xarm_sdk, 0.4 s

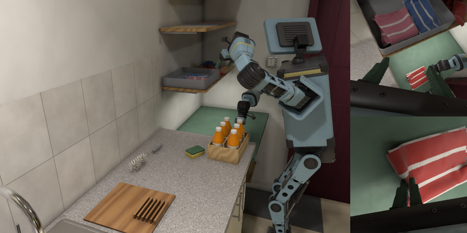R 366 -96 816, 0 39 -92, 0 92 39, 6. L 443 142 1349, 51 -39 -76, -61 -79 0, 81. Base. Camera 22 1726 1659, 40 -84 -36, -91 -42 -2
right.set_servo_cartesian([365.9, -95.9, 816.4, 157.1, 0.2, -179.9])
right.set_gripper_position(49)
left.set_servo_cartesian([442.7, 142.4, 1349.0, 180.0, -40.2, -37.6])
left.set_gripper_position(625)
base.move(0.0, 0.0, 0.0)

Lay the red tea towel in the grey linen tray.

right.set_servo_cartesian([366.7, -93.0, 825.4, 156.9, 0.2, -179.9])
right.set_gripper_position(53)
left.set_servo_cartesian([443.0, 142.7, 1349.1, 180.0, -40.3, -37.5])
base.move(-0.1, -0.1, 0.0)
